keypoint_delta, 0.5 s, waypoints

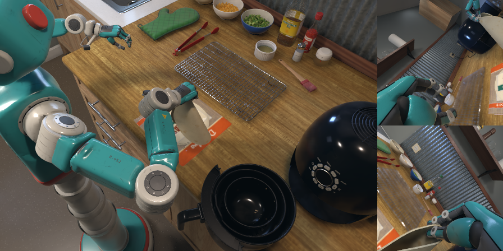R 9 609 539, 29 90 32, 60 -43 68, 0, tips 10 25 84, 17 31 82, 5 32 85, -6 28 38, -14 28 34. L -201 628 783, 57 82 -3, -82 57 3, 17, tips 10 -17 82, 16 -44 82, 4 -44 83, -7 -27 43, -14 -26 39. Camera 855, 1 81 59, 100 -1 0

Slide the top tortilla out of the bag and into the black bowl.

R500495500500500500500500500t501515495i496493497m498492495r500500500l500499501 L500496500500500500500500500t500500500i500500500m501499500r500500500l500500500
